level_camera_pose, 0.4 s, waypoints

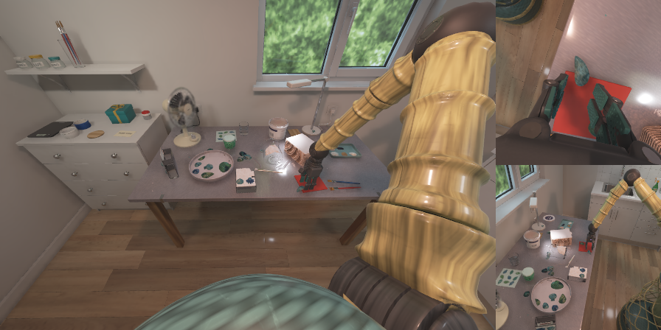R 328 697 622, -1 100 0, -15 0 99, 47. Base. Head -24 42. Camera 1489, 0 67 74, 100 0 0
R582674405499600500485500599047 B500500500 E500500

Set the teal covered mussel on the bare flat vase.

R568674402499600500475500597047
